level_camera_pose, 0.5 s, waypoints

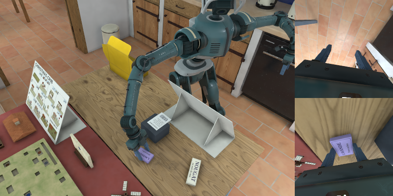R -13 996 626, 35 90 -25, 57 1 82, 54. L 884 853 1155, 4 100 -7, 68 2 73, 75. Base. Camera 1816, 0 69 72, 100 0 0
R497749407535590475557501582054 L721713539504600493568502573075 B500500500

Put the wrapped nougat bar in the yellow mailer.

R497749407535590476557501582043
